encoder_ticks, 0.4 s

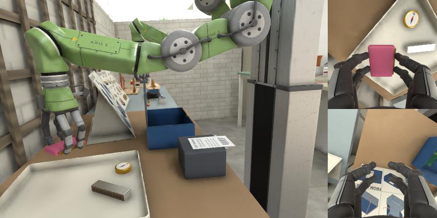R joints 30 -31 96 53 107 163 -38, 402 -383 1017, 0 0 -100, -42 91 0, 26, tips 18 -21 147, 18 21 146, -18 21 146, -18 -21 146. L joints 2 15 45 43 46 -129 4, 598 215 910, 1 0 -100, -77 64 -1, 56, tips 18 35 146, 18 -37 146, -18 -36 147, -18 36 146. Torso joints 755. Base. Camera 374 739 1112, -7 -97 -24, -99 9 -5
2391,1698,3138,2649,3262,3902,1612,26,18,-21,147,18,21,146,-18,21,146,-18,-21,146,2072,2216,2563,2542,2577,583,2096,56,18,35,146,18,-37,146,-18,-36,147,-18,36,146,755,0,0,2048

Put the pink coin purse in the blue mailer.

2390,1701,3136,2649,3263,3901,1614,26,18,-21,146,18,21,146,-18,21,146,-18,-21,146,2082,1840,2815,2740,2676,439,2136,41,18,21,144,18,-17,143,-18,-16,143,-18,18,142,755,0,0,2048
